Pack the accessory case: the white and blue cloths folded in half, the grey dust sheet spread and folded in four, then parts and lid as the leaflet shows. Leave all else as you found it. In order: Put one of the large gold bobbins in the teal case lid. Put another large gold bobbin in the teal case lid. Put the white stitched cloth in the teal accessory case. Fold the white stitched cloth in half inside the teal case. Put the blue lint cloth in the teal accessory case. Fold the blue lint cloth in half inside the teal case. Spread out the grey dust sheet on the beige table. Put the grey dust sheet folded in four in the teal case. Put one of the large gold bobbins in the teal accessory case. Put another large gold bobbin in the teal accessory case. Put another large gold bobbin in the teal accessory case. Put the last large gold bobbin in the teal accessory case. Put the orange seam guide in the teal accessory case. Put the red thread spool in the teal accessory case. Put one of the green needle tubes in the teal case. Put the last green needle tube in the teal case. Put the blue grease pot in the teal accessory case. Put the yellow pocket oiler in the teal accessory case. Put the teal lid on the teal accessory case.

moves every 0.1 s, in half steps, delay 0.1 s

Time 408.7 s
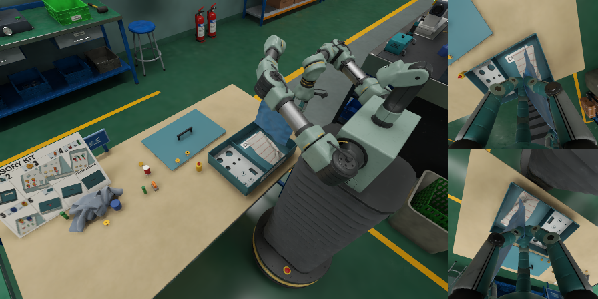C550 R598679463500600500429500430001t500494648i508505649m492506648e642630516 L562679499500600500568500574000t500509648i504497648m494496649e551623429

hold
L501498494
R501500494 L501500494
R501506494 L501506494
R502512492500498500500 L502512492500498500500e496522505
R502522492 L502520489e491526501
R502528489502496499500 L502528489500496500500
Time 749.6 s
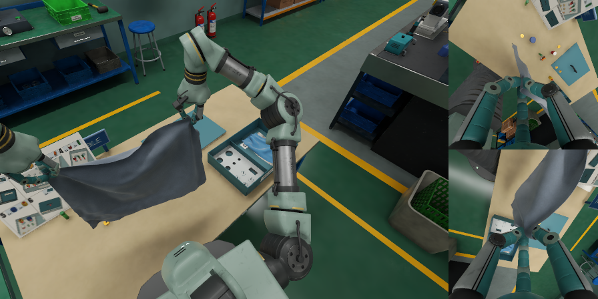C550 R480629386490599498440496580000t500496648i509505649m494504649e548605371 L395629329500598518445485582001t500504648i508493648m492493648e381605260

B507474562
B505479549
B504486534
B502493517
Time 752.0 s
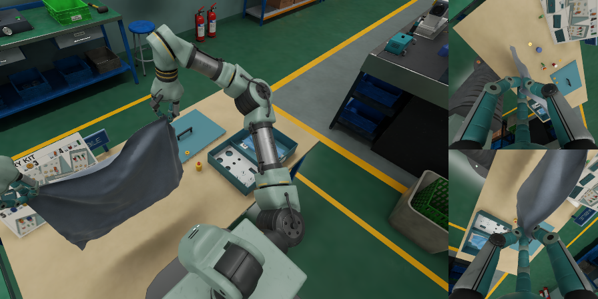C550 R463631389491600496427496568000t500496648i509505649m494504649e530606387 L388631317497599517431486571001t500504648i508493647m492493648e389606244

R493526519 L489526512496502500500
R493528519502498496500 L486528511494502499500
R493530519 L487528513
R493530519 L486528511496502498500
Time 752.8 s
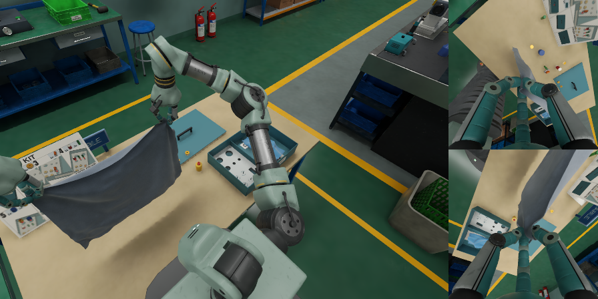C550 R460641397494600498426497567000t500496648i509505649m494504649e528611389 L383642321499599511433491573001t500504648i508493647m492493648e388610249

R489530516503500498500 L489528512
R490528514501500497500 L489528512496502500500
R490528514 L488528510496502500500
R489528512501498497500 L488526510
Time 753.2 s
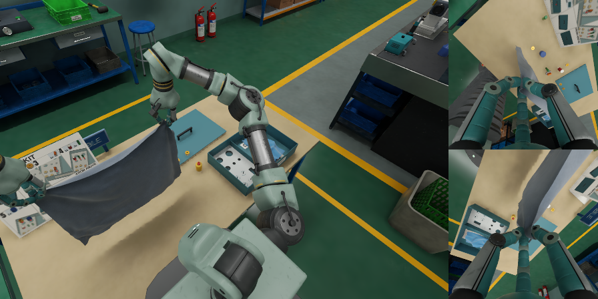C550 R458647400495600499425497566000t500496648i509505649m494504649e526614390 L381647324499600509433493574001t500504648i508493647m492493648e388612252

R489528512 L489526512496500500500
R488528510503498498500 L489526512
R489526512 L490528514496502500500
R489526512503500498500 L489528512
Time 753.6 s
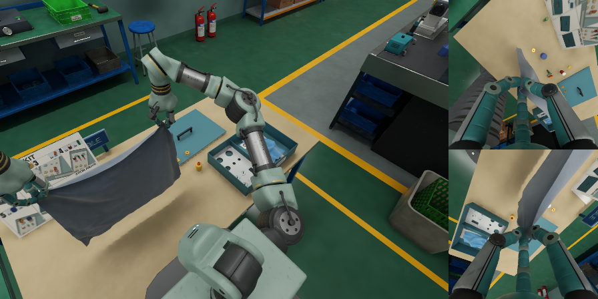C550 R456652402497600499425498566000t500496648i509505649m494504649e523617390 L378652326499600506434495575001t500504648i508493647m492493648e388614255

R490526511 L489526512496502500500
R489528509 L489526512496502500500
R489526509502500499500 L490526511
R489524509 L490524511497502499500
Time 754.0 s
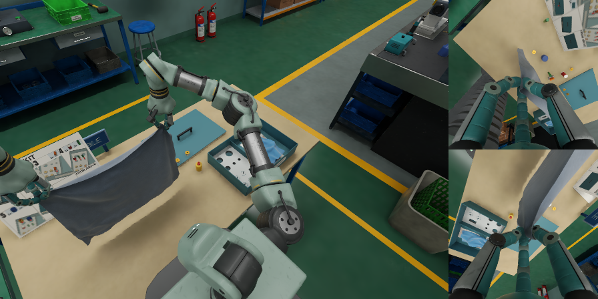C550 R454657405498600500425498566000t500496648i509505649m495504649e521619390 L376656329499600503435497576001t500504648i508493647m492493648e388616259

R489522509501498497500 L491522508497502499500
R493518507 L493518507
R493514504 L494516506497500499500
R497510502 L498510504
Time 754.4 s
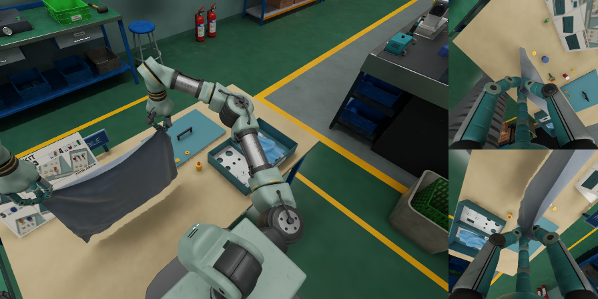C550 R452661407499600500424499565000t500496648i509505649m495504649e519622390 L374661330500600502436498576001t500504648i508493647m492493648e389618261

R498506501502500499500 L498506501498500501500
R500502500 L500502500
hold
hold
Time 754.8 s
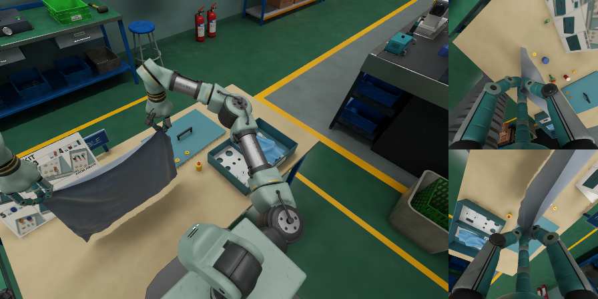C550 R451662407500600501424499565000t500496648i509505649m495504649e518622390 L373662331499600501436499576001t500504648i508493647m492493648e389619263

hold
hold
hold
hold
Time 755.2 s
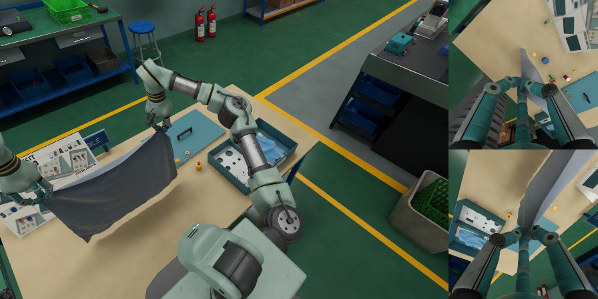C550 R451662407500600501424499565000t500496648i509505649m495504649e517622390 L373662331499600501436499576001t500504648i508493647m492493648e389619263

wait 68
R503500498
L503500498
R503504498 L503502498
R503506498 L504508495
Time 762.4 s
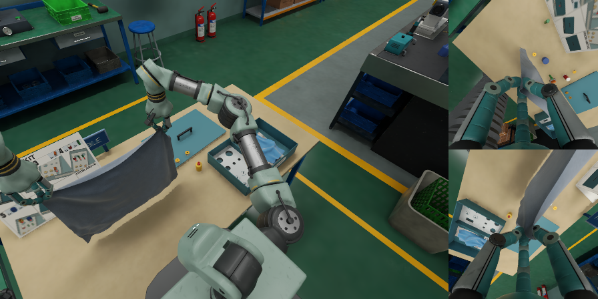C550 R451662407500600501424499565000t500496648i509505649m495505649e518623390 L373662331499600501435499576001t500504648i508493647m492493648e389619263

R505514497 L504514495500502500500
R505518497500498500500 L503520493
R507524496 L503526493
R507528496 L505528492
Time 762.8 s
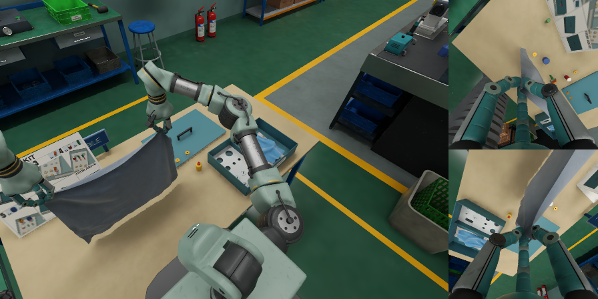C550 R451664407500600501424499565000t500496648i509505649m495505649e518624391 L374664331499600501436499577001t500504648i508493647m492493648e388620262

R508530495500498500500 L506530491500502500500
R510530494 L508530490
R512530490500496500500 L510530489
R515530486 L512530485500502500500
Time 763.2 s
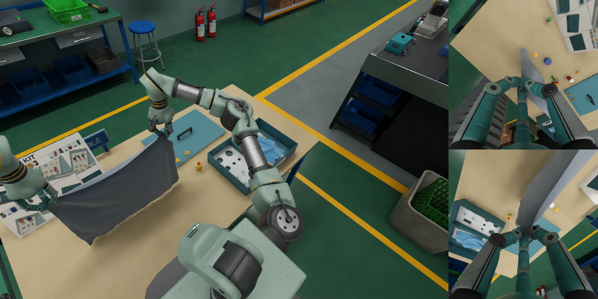C550 R452670407500600501423499564000t500496648i509505649m495505649e520628392 L374670330499600501437499578001t500504648i508493647m492493648e387624261

R516530485500496500500 L514528484
R516530485500496500500 L517530482
R518530484 L517528482500502500500
R519528481498494501500 L520530480
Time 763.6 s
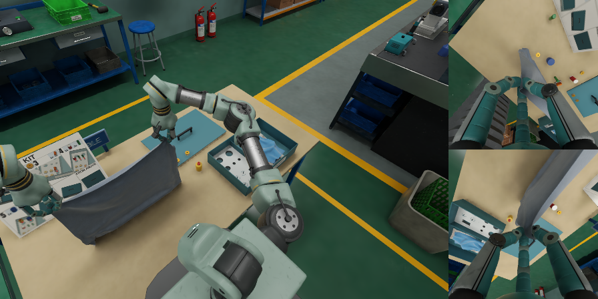C550 R454675405500600501422499562000t500496648i509505649m495505649e523632394 L376675328499600501438499578001t500504648i508493647m492493648e385628258

R522530479498494501500 L522530479499504498500e491530487
R523528476498492501500 L524530478e491534482
R526530474500492500500e517540508 L527530476
R528530473500492500500e514544507 L526530474500502500500
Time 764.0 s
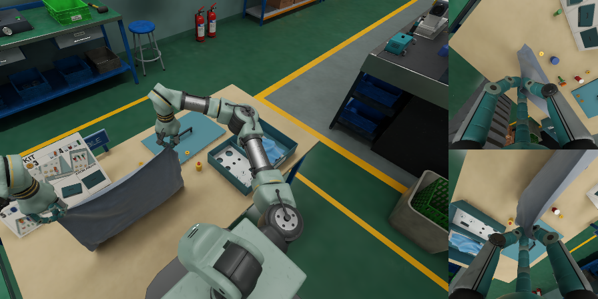C550 R457681402499600501420499560000t500496648i509505649m495505649e527636395 L379680325500600500439500579001t500504648i508493647m492493648e383632254

R528532473500492500500e519548507 L528530473
R529530475500492500500e516544506 L528530473500504500500
R528530473500492500500e518540505 L528530473
R528530473500490500500e517540504 L528530473500504500500e495518489
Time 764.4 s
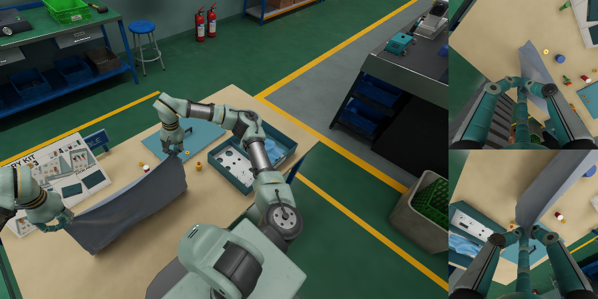C550 R461686398499600501417499556000t500496648i509505649m495505649e531644397 L383686320500600500440499580001t500504648i508493647m492493648e381637250

R529532472500490500500e515542502 L529532472e495526482
R528532473500490500500e515540502 L529532472500504500500e494528480
R529532472500490500500e517540501 L529532472
R529534472500490500500e519540500 L528534470500504500500
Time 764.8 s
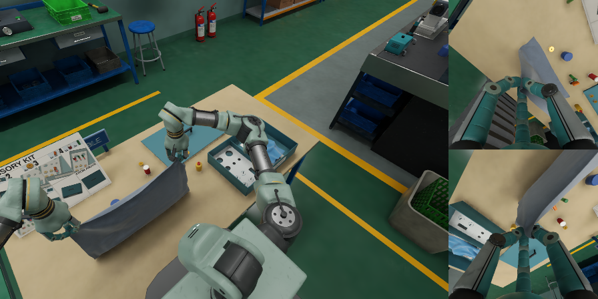C550 R466692393499600501414499551000t500496648i509504649m495505649e534650397 L387692316500600500441499581001t500504648i508493647m492493648e380640246

R529534472500490500500e516538499 L528534470
R529534472500490500500e518538498 L529534472500504500500
R529534472500490500500e518536498 L529534472
R529534472499490498500e515532498 L529532472500504500500
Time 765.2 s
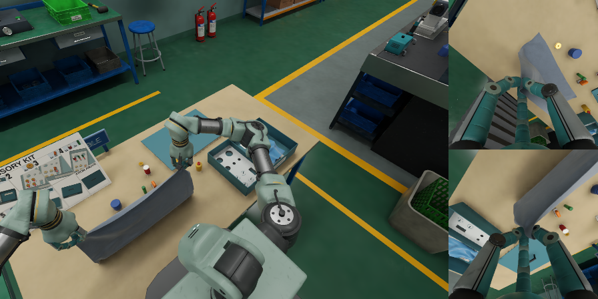C550 R470698389499600501411499546000t500496648i509504649m495505649e538657397 L392698311499600501443499582001t500504648i508493647m492493648e379645242

R528532473500490500500e517534496 L529532472
R529534472500490500500e518536495 L529532472500504500500
R529532472500490500500e518532495 L529534472
R529534472500490500500e517534494 L529532472500504500500
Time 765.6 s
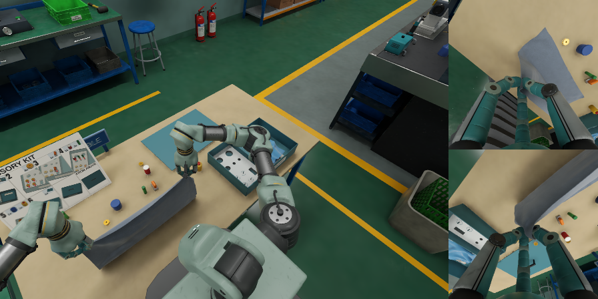C550 R475704384499600501409499541000t500496648i509504649m495505649e542663397 L396704307499600501444499583001t500504648i508493647m492493648e379649238

R526532474500492500500 L528532473
R524528475500492500500 L524528475500504500500
R520522480500494500500 L520522480
R516514485500494500500 L514516484
